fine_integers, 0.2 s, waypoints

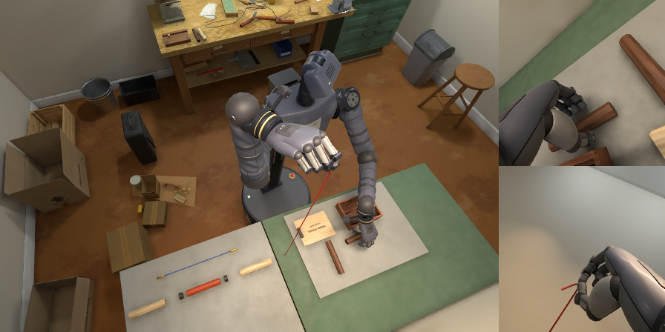R 498 -321 1704, 77 28 -57, 54 20 82, 0, tips 17 41 107, 19 51 108, 6 45 63, -10 43 56, -22 42 51. L 582 38 889, -11 1 -99, -99 7 11, 41, tips 15 -19 125, 21 -75 126, 4 -75 125, -13 -76 122, -27 -78 110. Base. Camera 647 -580 2170, -44 23 -87, 47 88 0
49776,-32115,170442,13728,19600,10230,0,1731,4149,10738,1946,5077,10775,642,4489,6254,-990,4331,5565,-2188,4191,5100,58229,3796,88860,20887,-22452,-1202,4070,1461,-1914,12501,2103,-7473,12570,364,-7495,12548,-1255,-7551,12154,-2725,-7756,10964,0,0,0

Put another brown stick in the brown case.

49711,-32060,170442,13746,19711,10187,20,2132,6266,9121,2331,3311,9346,639,4473,6322,-1001,4356,5545,-2152,4190,5102,58248,3785,87044,20823,-22403,-1341,4083,1451,-1894,12500,2100,-7478,12568,367,-7500,12544,-1252,-7490,12149,-2720,-7774,10962,0,0,-5
